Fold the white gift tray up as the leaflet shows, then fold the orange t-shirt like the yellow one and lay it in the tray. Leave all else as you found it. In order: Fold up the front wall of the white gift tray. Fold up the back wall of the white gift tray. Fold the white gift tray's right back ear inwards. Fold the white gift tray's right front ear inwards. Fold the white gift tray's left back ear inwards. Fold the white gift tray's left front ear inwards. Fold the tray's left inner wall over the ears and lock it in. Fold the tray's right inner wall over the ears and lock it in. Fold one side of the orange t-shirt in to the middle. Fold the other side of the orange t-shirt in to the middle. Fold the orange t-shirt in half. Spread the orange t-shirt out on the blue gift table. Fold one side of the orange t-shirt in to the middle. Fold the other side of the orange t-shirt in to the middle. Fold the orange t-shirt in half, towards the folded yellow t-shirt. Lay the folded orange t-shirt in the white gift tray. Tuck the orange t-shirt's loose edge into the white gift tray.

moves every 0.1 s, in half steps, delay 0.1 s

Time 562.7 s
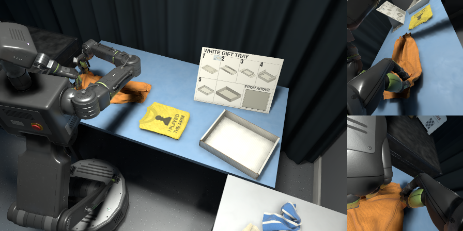C550 R373754543505600497415506552000t515538625i522551626m507551626r487548622l472549609e453698490 L367754510507600501402507483001t514464625i522449626m506448626r488453622l472451609e271676508

R501498498
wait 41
R506492496 L506492496
R512484497 L513484495502500501500
R522472495 L523472493
R530464492499500502500 L530464492
R536462490501500503500e532480484 L536462490
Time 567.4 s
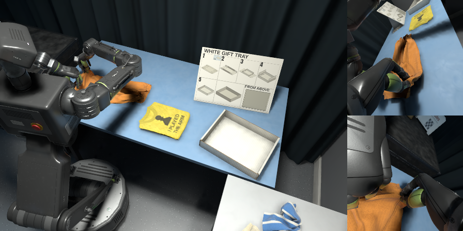C550 R375751543505600498415506552000t515538625i522551626m507551626r487548622l472549609e455697489 L370751510507600501402507483001t514464625i522449626m506448626r488453622l472451609e273674509

R539462492e533480482 L540460490
R539462492501500503500e534486479 L540462490
R541462493501500503500e535488477 L540462490
R542464491501500503500e533486478 L540464490
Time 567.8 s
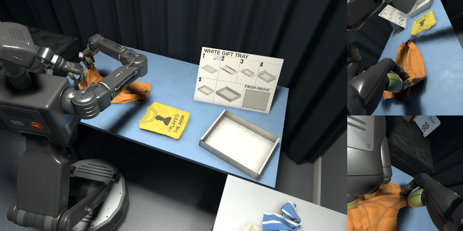C550 R383743542503600498415503552000t515538625i522551626m507551626r487548622l472549609e463693485 L378743508507600501402507483001t514464625i522449626m506448626r488453622l472451609e280669511

R542466491503500504500 L540466490
R542466491503500504500 L542466491500500500500e544470505
R543468489500500504500 L543468489
R544468490502500505500 L544468490
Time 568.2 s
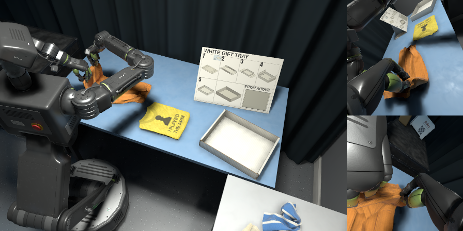C550 R393735540500600500415500552000t515538625i522551626m507551626r487548622l472549609e470691479 L387736506506600501402507483001t514464625i522449626m506448626r488453622l472451609e289663512

R546470491502500505500 L544468490
R546470491504500506500 L545470488
R547474489505500504500 L545474488
R547480489503500504500 L547480489
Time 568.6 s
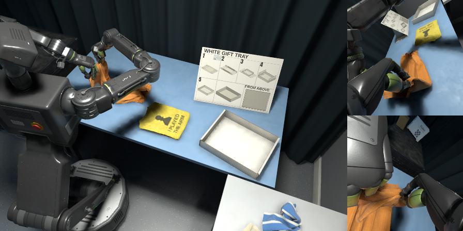C550 R403729538496600502415495552000t515538625i522551626m507551626r487548622l472549609e477690472 L397729504506600501402506483001t514464625i522449626m506448626r488453622l472451609e299658513

R547490489502500505500 L547488489
R546500491504500506500 L545500488
R547508489504500506500 L544508490501500498500e550504501
R547514489502500505500 L546514491502500496500e550510501
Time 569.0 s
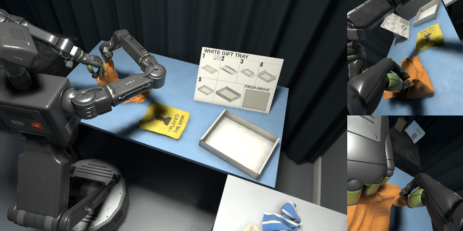C550 R414727536492600505415490552000t514539625i522551626m507551626r487548622l472549609e484691464 L408727502506600501402506483001t514464625i522449626m506448626r488453622l472451609e310658514

R547520489502500505500 L545520488500500496500e549518503
R545524488504500506500 L545524488500500496500
R544526490505500504500 L544526490502500496500
R543526489503500504500 L542526491502500496500
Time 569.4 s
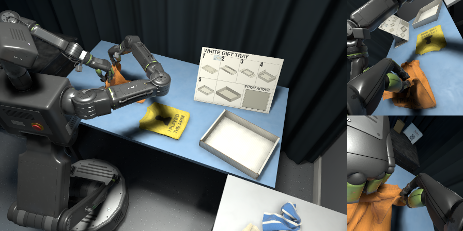C550 R424731534487599508416485552000t514539625i522551626m507551626r487548622l472549609e488695456 L419732500508600501402508483001t514464625i522449626m506448626r488453622l472451609e321661514

R542526491502500505500 L540528490500500496500
R542528491502500505500e511508472 L538528489500500496500
R538530489503500504500 L536530490503500495500e534546503
R537532491503500504500 L536532490e531564505
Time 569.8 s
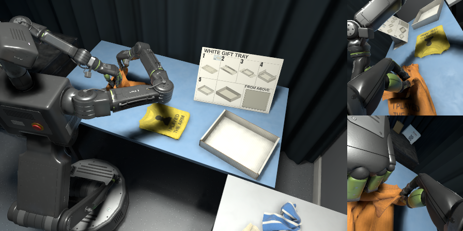C550 R434738533483598509416481551000t514539625i522551626m507551626r487548622l472549609e491698449 L428738498510599501402511483001t514464625i522449626m506448626r488453622l472451609e330667514

R537536491503500504500 L535534492500500496500e527568504
R535536492503500504500 L535534492500500496500e524568500
R530532492 L530534492502500496500e523572498
R520524494502500501500 L521524492502500496500e516556499
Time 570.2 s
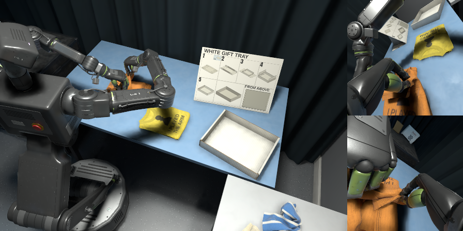C550 R443746531481597512417477551000t514539625i522551626m507551626r487548622l472549609e493701444 L437746497513599502402513483001t514464625i522448626m506448626r488453622l472451609e336681515

R511516496502500501500e500506496 L511516496e508536497
R504506497
R501498498
hold
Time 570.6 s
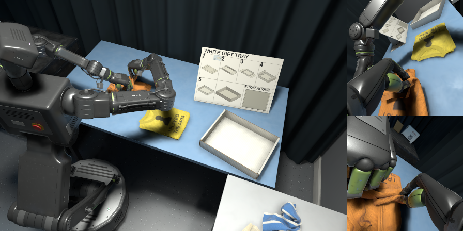C550 R446750531480597512417476550000t514539625i522551626m507551626r487548622l472549609e493702443 L440750496515599502403515483001t514464625i522448626m506448626r488453622l472451609e338689515

hold
hold
L498498499
R496496500
R494496499
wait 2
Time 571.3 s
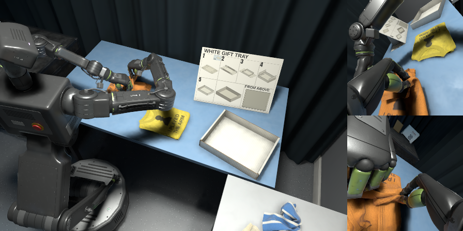C550 R446750531480597512417476550000t514539625i522551626m507551626r487548622l472549609e493702443 L440750496515599502403515483001t514464625i522448626m506448626r488453622l472451609e338690515

hold
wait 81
R501500498499500497500 L501500498e505512498
R504504497497500496500 L504504497e501522498
R506510496494500493500 L507512494501502498500e509528495
